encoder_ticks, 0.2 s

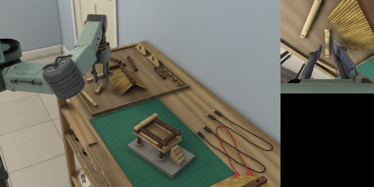R joints 73 107 -74 129 -67 91 15, 572 -28 48, 0 0 -100, 68 -73 0, 32. Torso joints 590. Base. Camera 159 -1139 779, 39 73 -56, 88 -47 1
2884,3269,1207,3517,1291,3082,2220,32,590,0,0,2048

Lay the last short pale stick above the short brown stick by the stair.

2883,3258,1181,3530,1265,3066,2225,32,590,0,0,2048
